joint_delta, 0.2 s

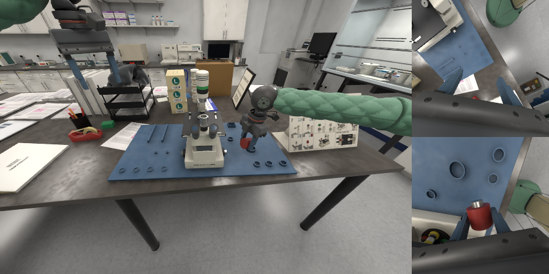R joints 97 57 -92 127 95 -84 -44, 617 -196 1024, 3 10 -99, -91 -40 -7, 46. L joints 118 61 -84 119 118 -109 110, 578 294 1302, 0 0 -100, -73 69 0, 76. Torso joints 640. Base. Head -1 36. Camera 149 -1 1414, 80 -2 -60, -3 -100 0

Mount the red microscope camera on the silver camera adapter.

R495533547481607570474490 L499500499500499501500500 B500500500
